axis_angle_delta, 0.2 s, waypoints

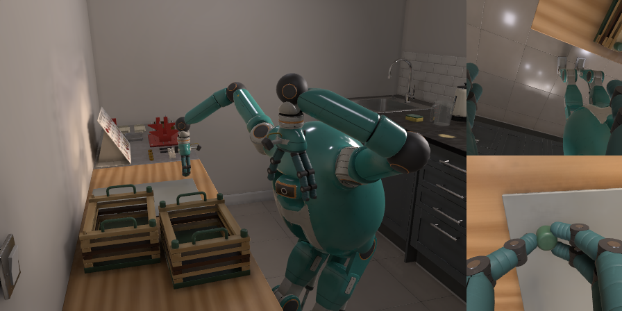R 232 -678 865, 1 3 -100, 29 96 3, 12, tips 0 -15 144, 12 14 146, -12 14 146. L 399 313 1169, 0 0 -100, 0 -100 0, 126, tips 0 75 145, 12 -74 147, -12 -74 147. Base. Camera 1004 1049 1552, -49 -81 -31, -85 52 -2

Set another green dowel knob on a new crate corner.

right position: 0.0 0.0 1.4; rotation: 0.73 0.67 0.08 0.1; gripper: 0.0; thumb: 0.0 1.1 -0.5; index: 0.0 -1.1 -0.4; middle: 0.0 -1.1 -0.4
left position: 0.0 0.0 0.0
